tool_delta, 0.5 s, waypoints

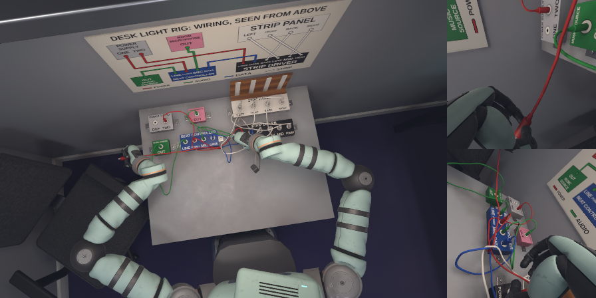R 48 1025 196, 0 100 0, -81 0 59, 11, tips 14 22 90, 15 56 92, 6 36 62. L -377 989 136, -77 62 -16, 21 0 -98, 1, tips 16 -28 90, 15 -47 92, 5 -38 53. Base. Camera 1150, -2 99 17, 100 2 0

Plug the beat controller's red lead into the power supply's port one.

R500500500500500500501t499500500i500500500m500500500 L490492509501493501499t501482489i504517488 B500500500
